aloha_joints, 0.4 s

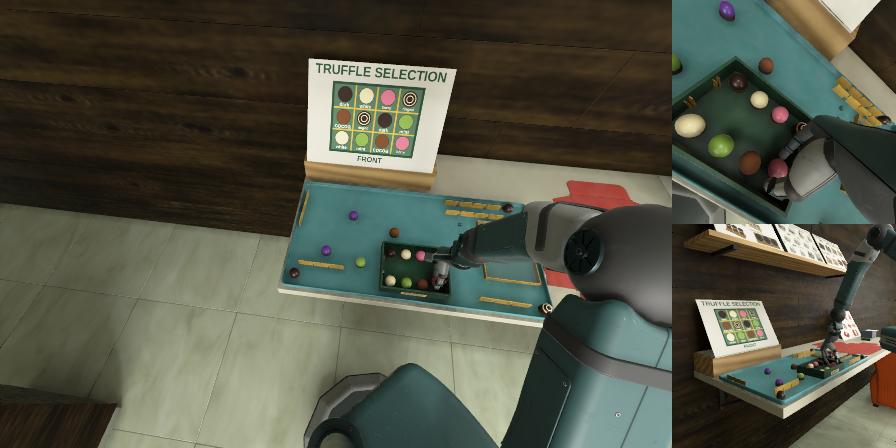R joints -42 39 116 13 1, 379 304 39, -32 -27 -91, 69 59 -42, 20, tips 15 23 125, 15 71 126, 7 44 74. Torso joints 710. Base. Head 55 58. Camera -20 230 797, 30 43 -85, 82 -57 0
[-0.726, 0.686, 2.026, 0.223, 0.016, 0.21, 0.015, 0.023, 0.125, 0.015, 0.071, 0.126, 0.007, 0.044, 0.074, 0.710, 0.000, 0.000, 0.000, 0.959, 1.014]

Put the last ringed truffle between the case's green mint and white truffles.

[-0.721, 0.715, 1.951, 0.403, 0.001, 0.20, 0.015, 0.023, 0.125, 0.015, 0.071, 0.126, 0.007, 0.043, 0.073, 0.710, 0.000, 0.000, 0.000, 0.957, 1.014]
